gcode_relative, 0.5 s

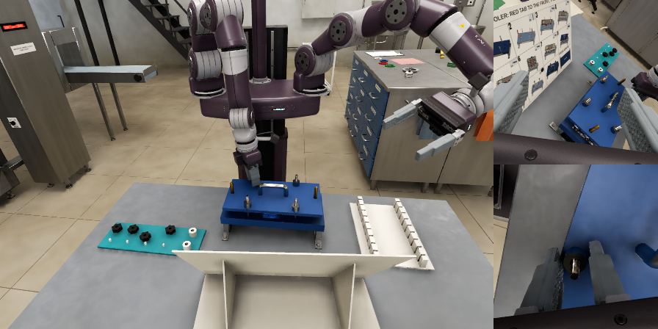R 317 -14 129, -5 12 -99, 91 41 1, 30. L 512 329 372, 27 -88 -40, -87 -40 29, 94. Base. Camera 1075 39 651, -85 -8 -52, -7 100 -4

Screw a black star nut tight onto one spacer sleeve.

T1 G91 G1 X5.2 Y-11.7 Z45.2 A-0.4 B-0.3 C5.0 S29.7
